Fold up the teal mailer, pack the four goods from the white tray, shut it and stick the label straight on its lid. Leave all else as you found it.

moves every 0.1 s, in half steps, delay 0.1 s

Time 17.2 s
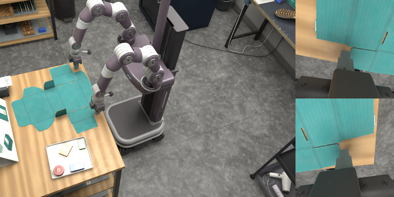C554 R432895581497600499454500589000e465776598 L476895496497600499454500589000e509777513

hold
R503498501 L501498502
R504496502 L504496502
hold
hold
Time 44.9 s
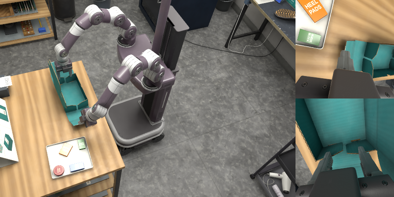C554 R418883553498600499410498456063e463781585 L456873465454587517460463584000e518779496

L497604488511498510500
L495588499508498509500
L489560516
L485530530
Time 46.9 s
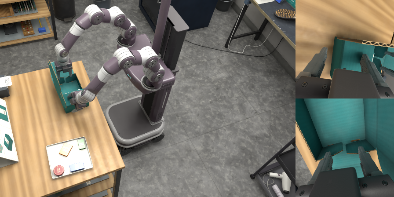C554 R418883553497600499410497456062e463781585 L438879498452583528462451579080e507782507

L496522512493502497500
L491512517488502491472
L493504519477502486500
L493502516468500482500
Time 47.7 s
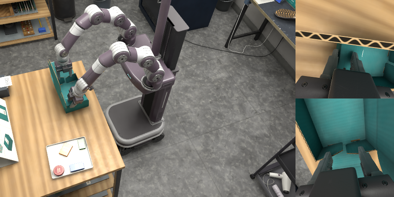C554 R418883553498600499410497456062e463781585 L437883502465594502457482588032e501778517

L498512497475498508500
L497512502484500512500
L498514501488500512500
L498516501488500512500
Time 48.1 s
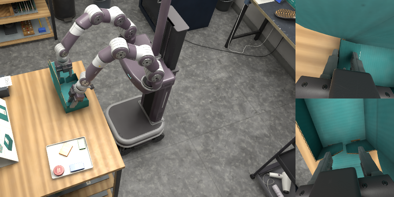C554 R418883553498600499410497456062e463781585 L436884502460591485457496590032e501778522

L500518500488500512497
L503520501490500511500
L503518501493498511500
Re498504497 L500520500491498512500e539550514
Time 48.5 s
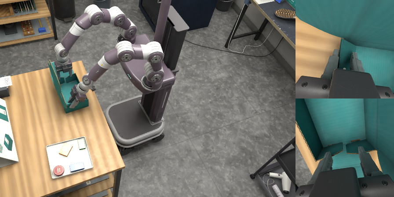C554 R419883553498600499410498456062e463781585 L436886502452585478457499590030e510787526

R502520503e496504498 L499520498492500514500e538552512
R502516503 L502522499492500514500
R502512503 L504518495493500511500e525538506
R502510503 L503512493492500507497e505514501
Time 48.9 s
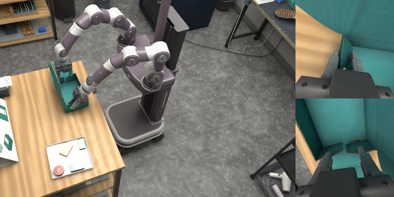C554 R418883553498600499410498456062e463781585 L436890502444578473457500590030e518798529

L504506491492500502500e497502499
R504510502 L504504491491500501490e498502501
L504502491492498498486e495500499
Re499504498 L501502495493498497490e489494502
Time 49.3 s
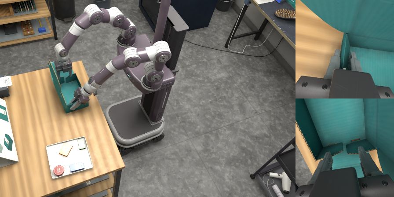C554 R418883553498600499410498456062e463780585 L436891501441575470457502590022e519800529

L501502497492500495491
L502502499491500496491
L502502499495500499492e493498500
L502502499501500502492e498500497
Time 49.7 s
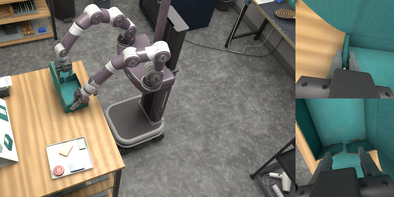C554 R418883553498600499410498456062e463780585 L436891501441575468457504590016e518799529

L502500499504500502492
L503502501503500501500
hold
hold
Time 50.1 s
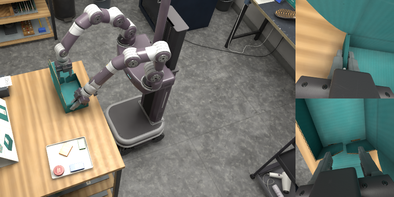C554 R418883553498600499410498456062e463780585 L436891501440574471456500590014e519799529

L503502501
hold
hold
hold
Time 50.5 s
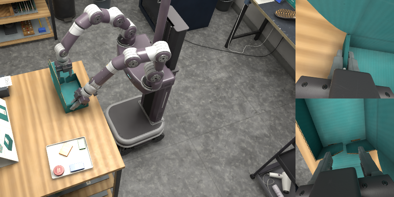C554 R418883553498600499410498456062e463780585 L436891501440574470456500590014e519799529

hold
L503508501500502500507
L503516501
L503522501
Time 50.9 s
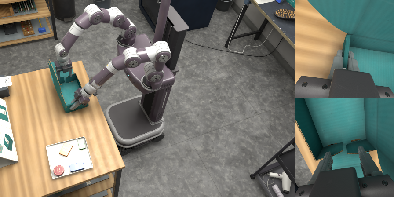C554 R418883553498600499410498456062e463780585 L436891501439574471456499590014e519800528

L503528501
L503532501
L503534501500502496507
hold
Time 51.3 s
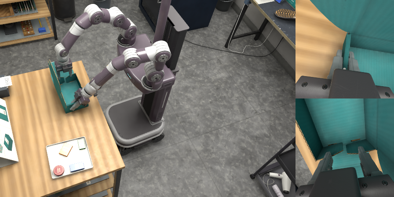C554 R419883553497600499410497456062e463780585 L436892500439573470456499590014e518800528

hold
hold
L500524500499502503507
hold
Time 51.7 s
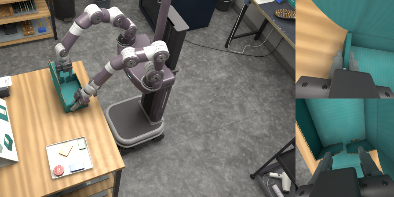C554 R418883553498600499410497456062e463780585 L437894500441575470455501589014e516799528

L500522500499504503500
hold
hold
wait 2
Re499504498 L500524500e505526501
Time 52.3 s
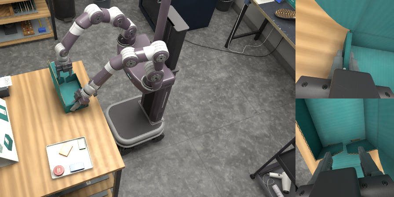C554 R418883553497600498410497456062e463780585 L437894500442576471455500589014e516799528

hold
hold
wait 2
L500512500498504504511
L500500500498504504531
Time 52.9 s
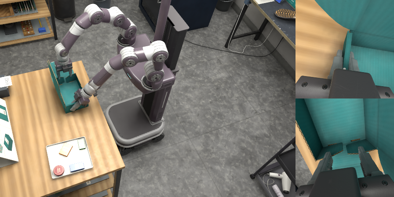C554 R418883553497600498410497456062e463780585 L437894500442576471455500589014e515798527

L500492500
Re496506498 L498486501e508496502
L498486501
hold
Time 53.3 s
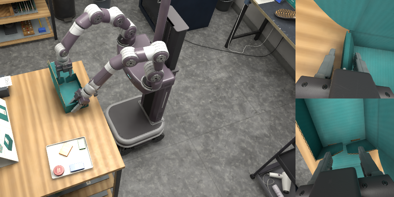C554 R418883553497600499410497456063e463780585 L437893501441576471457500590045e515797528

hold
hold
hold
hold
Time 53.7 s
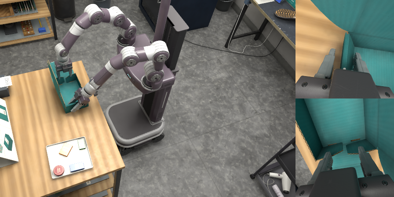C554 R418883553497600499410497456063e463780585 L437892501440575471457500590045e516796528

L500500500497498499482
L500500500493498497469
L501500502493500497500
L501498502493502497493
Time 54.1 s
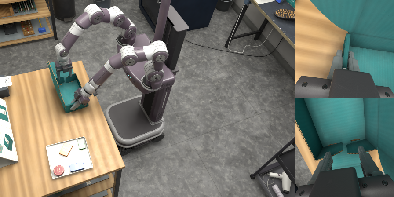C554 R418883553497600499410497456063e463780585 L437892500441574468456504590015e514795528

L501500502495500496493
L501502502495500496493
L501502502499502498493
L502502503503502501494
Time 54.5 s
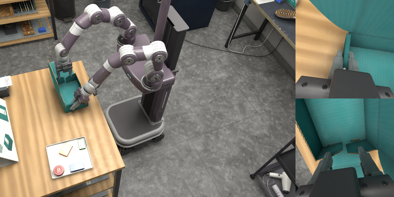C554 R418883553497600499410497456062e463780585 L436891500442574467456505590013e514795528

L503502501505502501500
L503500501505502501500
L503500501502502499500
L503500501496502498500
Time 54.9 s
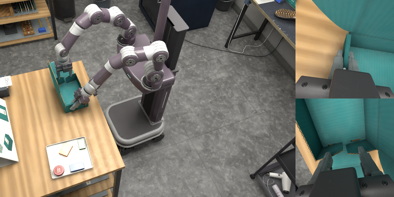C554 R418883553497600499410497456062e463780585 L436892500441574469456501590013e515796528

L501500502493502497500
L501500502492502495500
L502500503496502498500
L502502503502502499500
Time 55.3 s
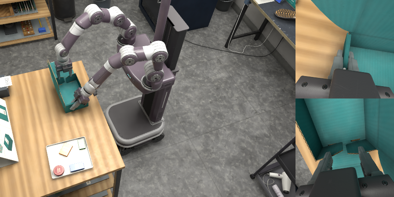C554 R418883553497600499410497456062e463780585 L436891500441574468456503590013e514795528

L502502503505502501500
L502500503505502501500
L504498502505502501500
L501498502
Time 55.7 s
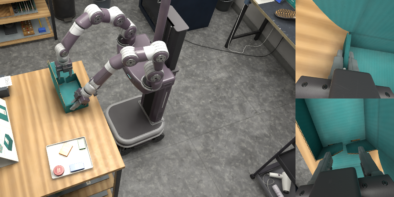C554 R419883553497600499410497456062e463780585 L436892500440574470455500589013e515796528

L501498502
hold
L501498502502504499505
L501504502
L501512502
L501518502499502498500
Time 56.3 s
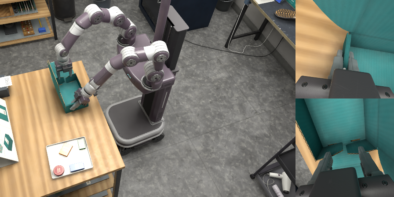C554 R419883553497600499410497456063e463780585 L436892500440574471456500590013e516797528

L501522502e495516496
L501528502e495520496
L501532502e495524496
L501536502e493524497
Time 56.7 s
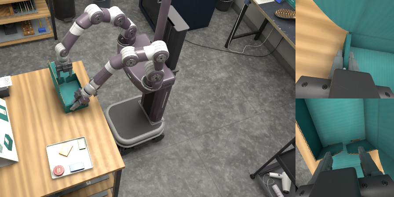C554 R419883553497600498410497456062e463781585 L436892500440574470455500589014e515797528

L501538502e493526497
L501538502e496526498
Le499526498
hold
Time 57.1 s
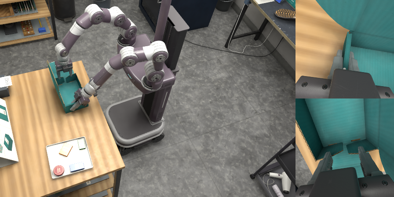C554 R419883553497600498410497456062e463781585 L436893500440574470455500589014e514797527

hold
L501532502
hold
hold
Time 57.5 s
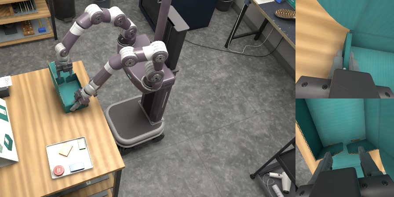C554 R419883553497600498410497456062e463781585 L436893500440574470455500589014e514797527

L501532502500504500508
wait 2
L501534502
hold
L501532502500504500508
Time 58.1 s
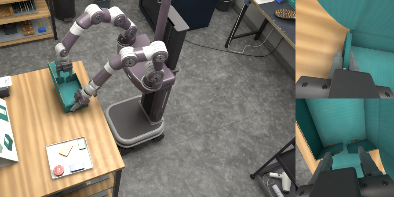C554 R419883553497600498410497456062e463781585 L437894500441575470455500589015e514797527

hold
hold
hold
hold
hold
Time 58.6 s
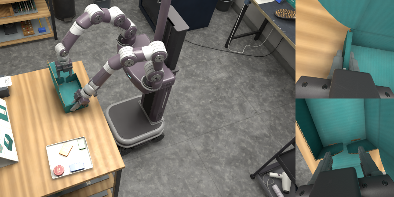C554 R419883553498600498410497456062e463781585 L437894500442576471455500589014e513797527

L498526501496502505490
hold
hold
hold
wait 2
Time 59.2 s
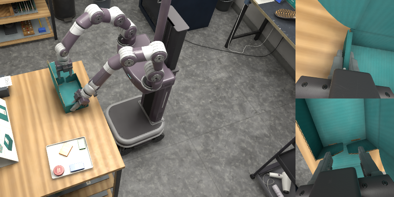C554 R419883553497600499410497456062e463781585 L437894500442576471455500589013e513797527

hold
R498492504501500497500 L498520501
R496474509502504496492 L498514501
R493464516496528498500 L498508501
R492468521489554502492 L498504501497502507500
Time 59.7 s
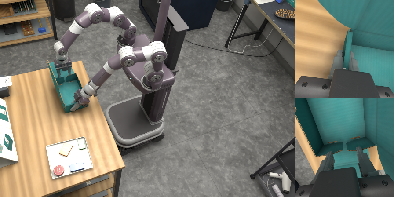C554 R418880554499600499409499459054e463780586 L437894501442576471456500590013e513796527

R491472524485568502500 L500502500
R491474524485570502491
R489476525487568501500
R488478526486568499495
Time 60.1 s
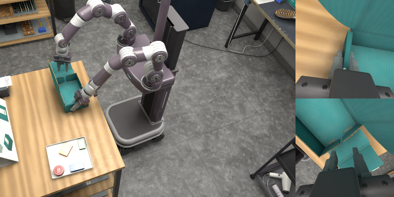C554 R415873560495599489401496512037e466773594 L437894501441576471456500590013e514797527

R483482526483568499500
R483488529482568497495
R481494530482568494500 L500504500498502504500
R477496532481566493495
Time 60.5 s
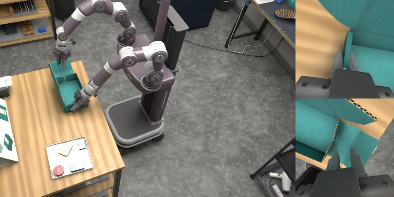C554 R412871565490598481415502553027e467771599 L437894501441576471456500590013e514797527

R475498536480564494500
R473500540479558492489
R466502549474546492500
R458508558473534493489
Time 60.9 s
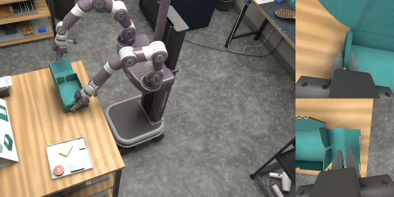C554 R406871574485595472447517583011e466770605 L437894501441576471456500590013e514797527

R456526562470520493500
R458544558469510495500
R467564546473504498500
R477578528477502497500
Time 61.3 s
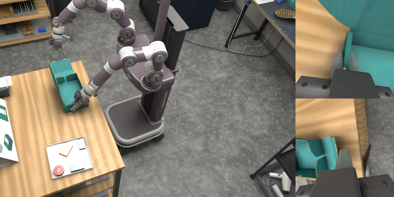C554 R397877586485587454460538584000e458777615 L437894501442576472456500590013e514797527

R491582508485502498500
R500574493491502501500
R513548478
R520518467
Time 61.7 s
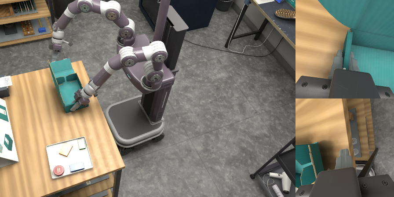C554 R395894588485582445462547580000e448790620 L437894501442576472457500590013e514797527

R522482459
R522458456
R523444458
R522440459499498498500
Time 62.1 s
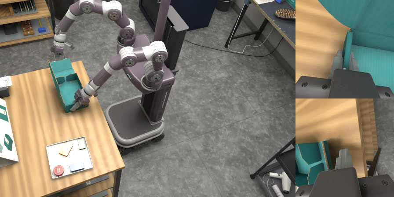C554 R399889580485582445461546580000e451788616 L437894501442576472457500590013e514797527

R522440456501498497500
R525444452503498498510
R529452447505496497509
R530462442507496496521
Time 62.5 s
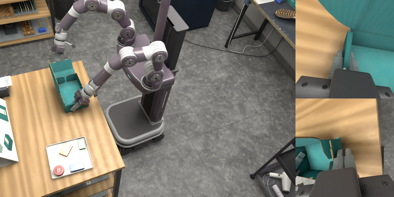C554 R404877570486583446461545580009e458779611 L437894501442576472457500590013e514797527

R531476439504496495500
R532488441502498496529
R527502448498498497500 L497502499
R522514459495498496519
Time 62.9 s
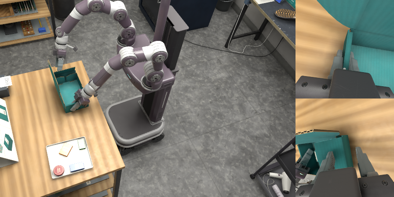C554 R410873557490585449461544581052e463775603 L437894501442576472456500590013e514797527

R515528475495498496500
R508532486493500497507
R506530494
R504526495499500498470
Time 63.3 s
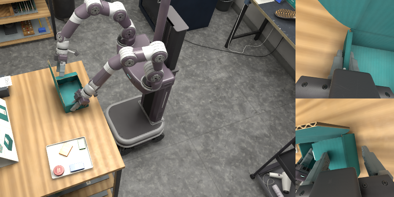C554 R412879553492583445462548579078e461778601 L437894501442576472457500590013e514797527

R507518489507498503500
R510510485516498507468
R511504484528498511500
R509502488534500514500
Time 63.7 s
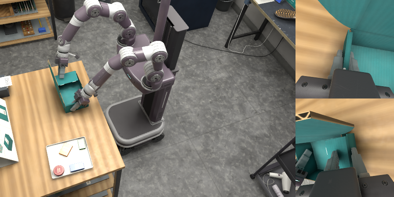C554 R413882550489588454460538583032e462779597 L437894501442576472457500590013e514797527

R506502494537500519500
R503504501534500521497
R501506502524500520500
R500506500513502518500
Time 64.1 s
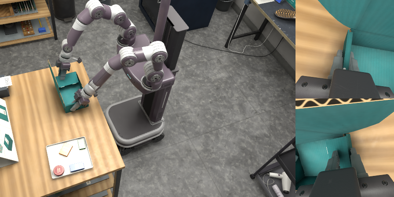C554 R414883549477594475456513589029e465776590 L437894501442576472457500590013e514797527

R499506503509502515500
R499508503507500515500
R501510502504500514500
R502510499500500516503
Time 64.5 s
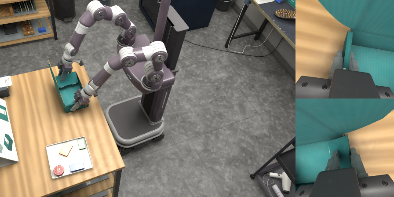C554 R413884549467592479456505590029e467775588 L437894501442576472457500590013e514797527

R502512499499500517500
R503512501496500516500
R502514503496502516500
R502514503495502515497
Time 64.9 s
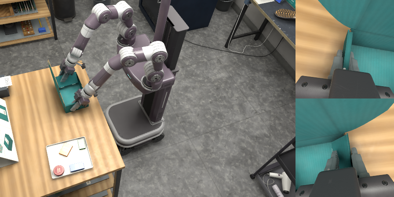C554 R413886549456587477456501590032e473781590 L437894501442576472457500590013e514797527

R503514501495500515500
R503514501497500514504
R502520503495500515500
R502522503495500515493e522544517
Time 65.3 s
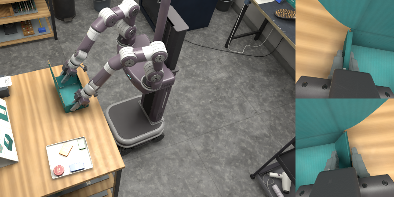C554 R414889549446580474456500590034e484795597 L437894501442576472457500590013e514797527

R500518504497500511494e507522503
R499512505498500508500e498508497
R498510508501500506500
R496504509504500507485
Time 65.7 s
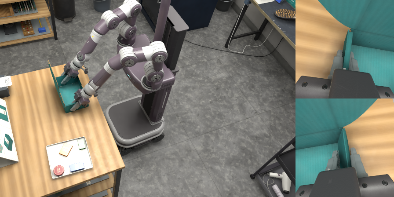C554 R413891549440575471456499590028e485798598 L437894501442576472456500590013e514797527

R498502508508502505500
R498502508507502503473
R500504504507500503500e491492489
R501504502
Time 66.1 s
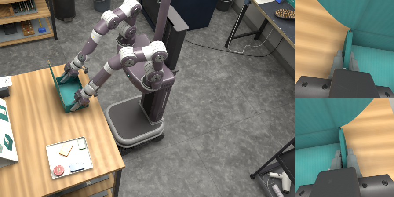C554 R413891550439574473456497590014e485798598 L437894501442576472457500590013e514797527

R501502502505502501500
R501504502502502499500
R501502502498500497500
R502502503496500498500
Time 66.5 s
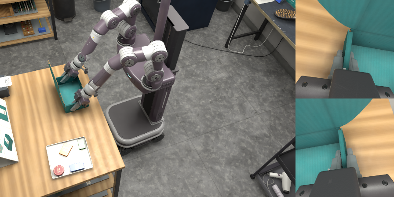C554 R413891550439574472457498590013e485798597 L437894501442576472457500590013e514797527

hold
hold
hold
hold
